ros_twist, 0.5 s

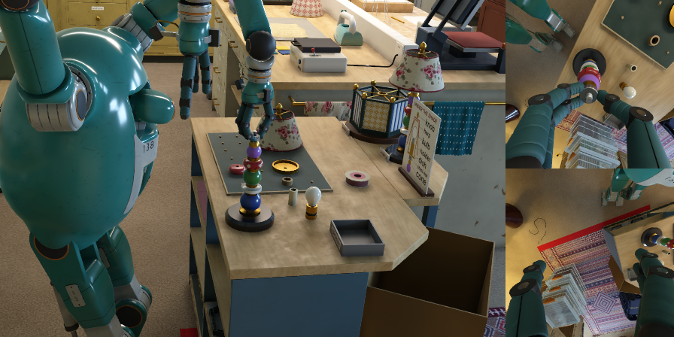R 308 -315 1248, 0 0 -100, 0 100 0, 126, tips 0 -75 146, 12 74 147, -12 74 147. L 392 108 1016, 0 0 -100, 71 70 0, 17, tips 0 18 145, 12 -16 146, -12 -16 146. Base. Camera 530 -1464 1651, -8 90 -42, 99 11 6

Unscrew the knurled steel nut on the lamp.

right_twist: {linear: {x: 0.000, y: 0.000, z: 0.000}, angular: {x: 0.00, y: 0.00, z: 0.00}}
right_gripper: {position: 0.126}
right_thumb: {thumb_x: 0.000, thumb_y: 0.000, thumb_z: 0.000}
right_index: {index_x: 0.000, index_y: 0.000, index_z: 0.000}
right_middle: {middle_x: 0.000, middle_y: 0.000, middle_z: 0.000}
left_twist: {linear: {x: -0.001, y: 0.000, z: 0.001}, angular: {x: -0.01, y: 0.01, z: 1.92}}
left_gripper: {position: 0.001}
left_thumb: {thumb_x: 0.000, thumb_y: -0.011, thumb_z: -0.005}
left_index: {index_x: 0.000, index_y: 0.006, index_z: -0.004}
left_middle: {middle_x: 0.000, middle_y: 0.006, middle_z: -0.004}
cmd_vel: {linear: {x: 0.000, y: 0.000}, angular: {z: 0.000}}
